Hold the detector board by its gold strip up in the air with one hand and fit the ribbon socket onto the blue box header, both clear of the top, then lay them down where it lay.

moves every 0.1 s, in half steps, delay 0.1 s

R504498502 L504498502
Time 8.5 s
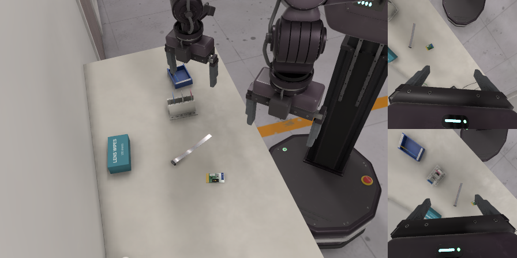C551 R486666429500600500587500451110e488579500 L530643362500600500587500451110e605568370

hold
R503500499497498501500
R504502495496494500500
R504504491496490500500
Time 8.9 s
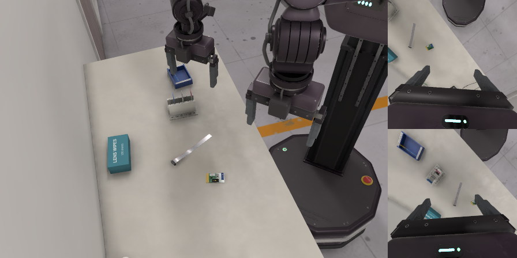C551 R486666428500600499588500452110e488579500 L530643362500600500587500451110e604568370

R504506486493488501500e495518502
R507510481488484501500
R507512477486480502500
R508512473485478504500e496532509
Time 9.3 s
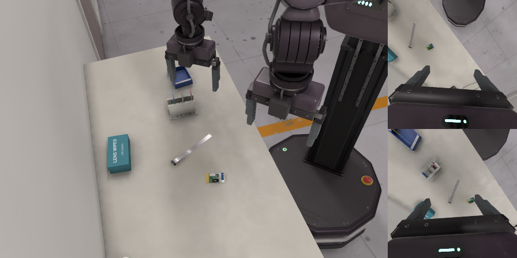C551 R486668424500600492593497463110e488584501 L530643362500600500587500451110e604568370

R511512468483476503500e495542511
R510512460480474504500e496548509
R510512456477472507500e499552511
R512510455475470510500e505560509
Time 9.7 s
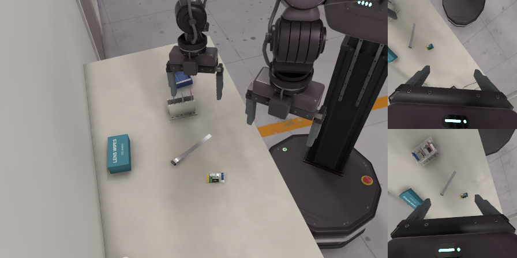C551 R488672416500598478598496482110e487593503 L530643362500600500587500451110e604568371

R515506450474470512500e502564510
R516504448473470514500e506568505
R515502445472470518500e512576503
R515496441471472519500e515580501
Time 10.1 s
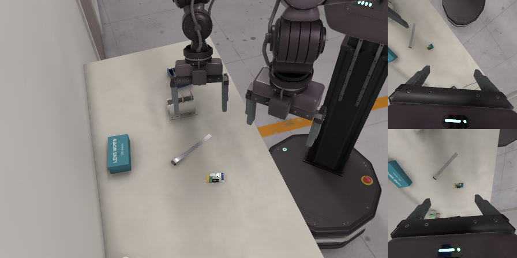C551 R490673404498591459600505506110e488607505 L530643362500600500587500451110e604568370

R516492439472474522500e520584496
R517490441473474525500e526586492
R515484441473476529500e530588488
R514480442475480530500e535588483
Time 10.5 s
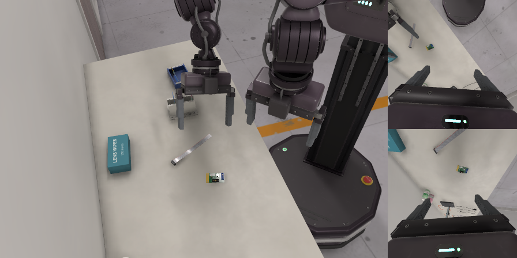C551 R493672390493580440594525523110e492626505 L530643362500600500587500451110e604568370

R513476444477484531500e542586478
R511472448480488533500e547584471
R511472454483490532500e553582468
R511470459487492532500e559580464
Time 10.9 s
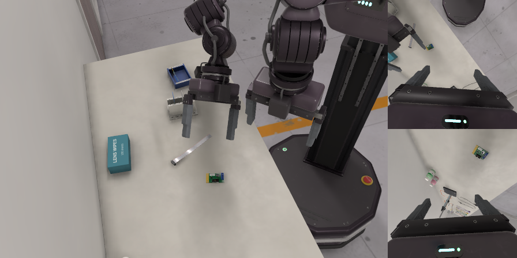C551 R495667377484566427581551528110e501645500 L530643362500600500587500451110e604568371

R508470464491496533500e564574457
R503474470495498533500e567566456
R491484478502500532500e562554458
R476496486510502531500e553538463
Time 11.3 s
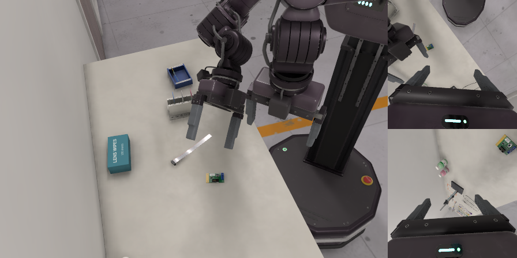C551 R496661369471557423565571527110e515661491 L530643362500600500587500451110e604568371

R466508497518504528500e542530467
R463518504523504526500e536522471 L504500502
R464526510527502522500e533518473
R471534515531498519500e527514475
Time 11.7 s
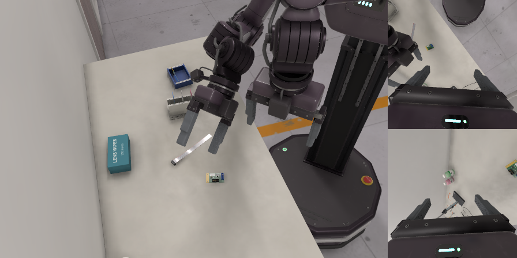C551 R488665369458560433551578538110e526669484 L530643362500600500587500451110e604568371

R478540518533496514500e524512478
R485542522535494510500e524510478
R492542523536492508500e524508478
R500542524536488504500e522508477
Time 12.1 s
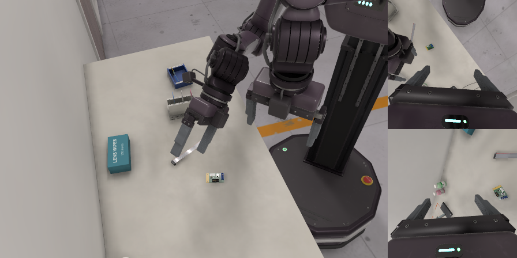C551 R482674373454572448542569559110e533672478 L530643362500600500587500451110e604568371

R507538523533484500500e520506476
R509534522529482498500e519506478
R512532521528480498500
R515528520526478497500
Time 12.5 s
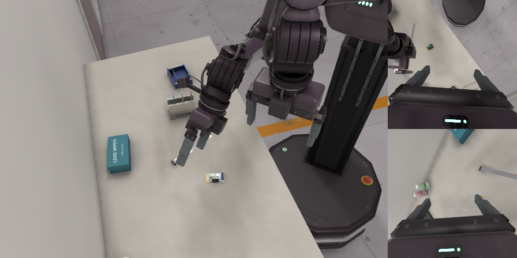C551 R484683378460584462533552579110e539674474 L530643362500600500587500451110e604568371

R515522520524478496500e516502481
R516520518520478494500e511500485
R519518516516480494500
R520516514516480494500
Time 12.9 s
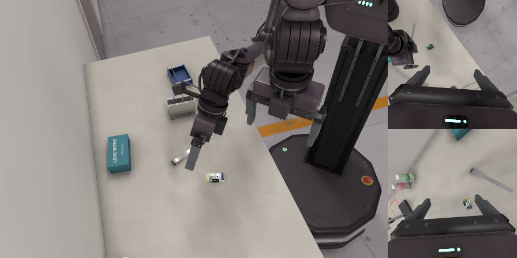C551 R487688382470591471520536591110e544675470 L530643362500600500587500451110e604568371

R518514513514480493500e512502484
R517512510510482494500e509500486
R518512509510484494500e509500486
R515510510509486495500e508500488
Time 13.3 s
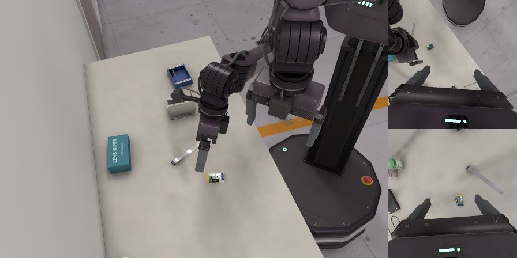C551 R490692384479595476508526596110e548675468 L530643362500600500587500451110e604568371

R514506507507488494500e505500489
R513504506504490495500e504500491
R509502504502492496500e503500493
R507502503501496498500e501500494
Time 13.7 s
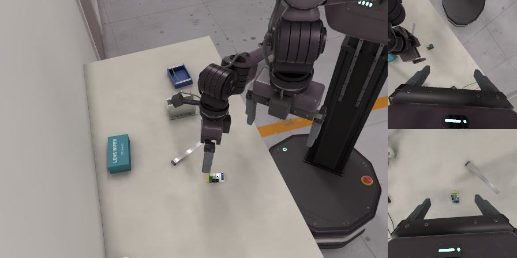C551 R493694385484596478500522598110e550675466 L530643362500600500587500451110e604568371

hold
hold
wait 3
R504496502
hold
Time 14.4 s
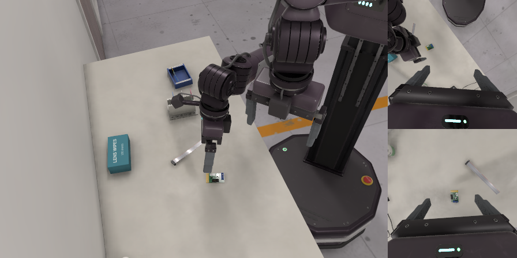C551 R493694386485597479499522598110e550675466 L530643362500600500587500451110e604568371

hold
hold
R503504499504500497460
R502512496507500494460
R499522493512500493460
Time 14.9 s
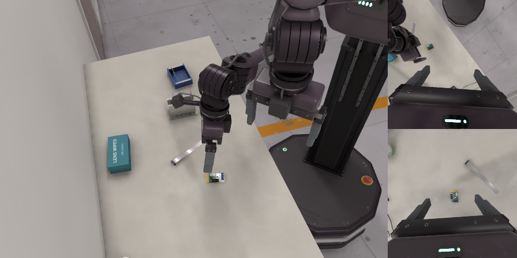C551 R493694386486597480499520598110e550675465 L530643362500600500587500451110e604568371

R497532492516500490460
R495542491516502490460
R497548492514502489469
R499550493513500491500
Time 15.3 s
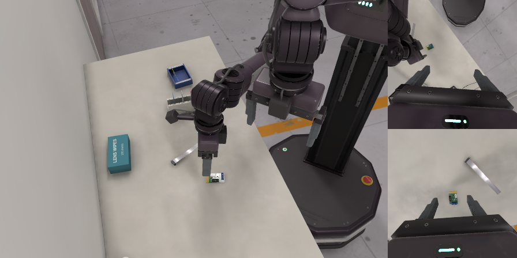C551 R492702384493599490501510600066e546674460 L530643362500600500587500451110e604568371

R501550494511500492500
R499542497507500494500
R501532498504500497500
R502520501
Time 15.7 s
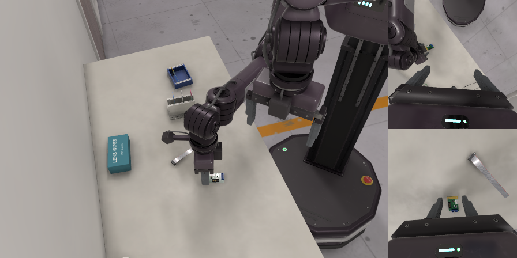C551 R491713382500600499501501600048e544673456 L530643362500600500587500451110e604568371

R504508502
hold
hold
R502498501502500501500
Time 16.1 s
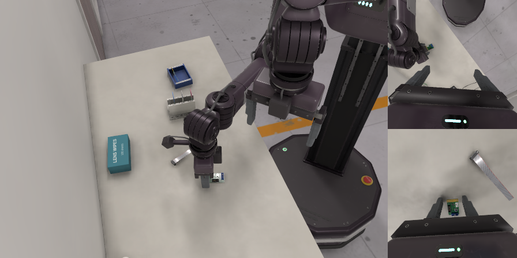C551 R491716382500600500502500600048e544673456 L530643362500600500587500451110e604568371

hold
hold
hold
R502502501
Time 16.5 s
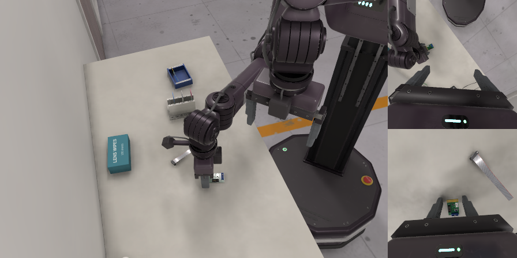C551 R491716382500600500502500600048e543673456 L530643362500600500587500451110e604568371

R502504501
R502504501
R502504501
R502504501
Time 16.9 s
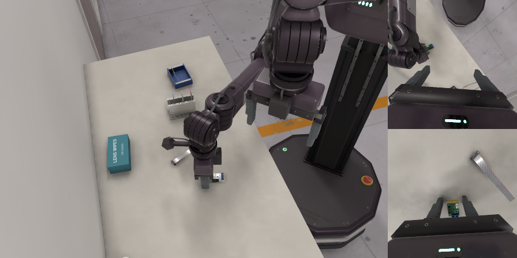C551 R491717382500600500502500600048e543673456 L530643362500600500587500451110e604568371

R502506501
R502498501
hold
hold
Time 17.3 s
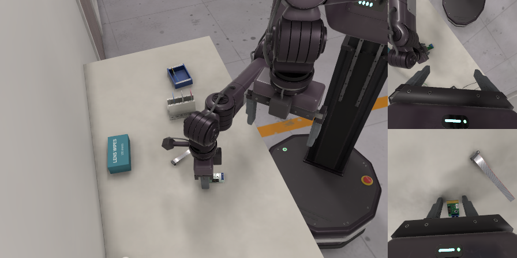C551 R491717382500600500502500600048e543673456 L530643362500600500587500451110e604568371

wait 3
R502500501
R502500501500500500460
R502500501500500500460
R502500501500500500460
hold
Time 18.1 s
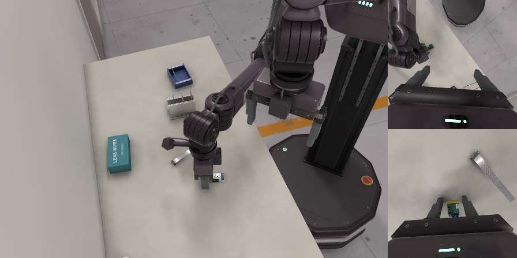C551 R491717382500600500501500600048e543673456 L530643362500600500587500451110e604568371

hold
R502500501500500500466
hold
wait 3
R504494502497500501500
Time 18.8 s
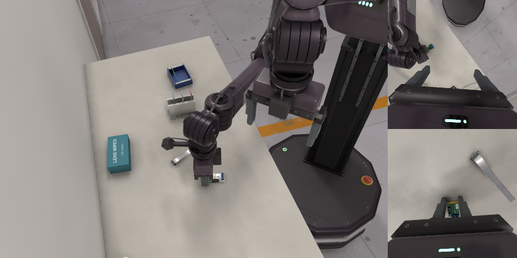C551 R491717382500600500502500600029e543673456 L530643362500600500587500451110e604568371

R503488499495502502500
R504476497491502505500
R504466495488506507500
R505460494483518508500
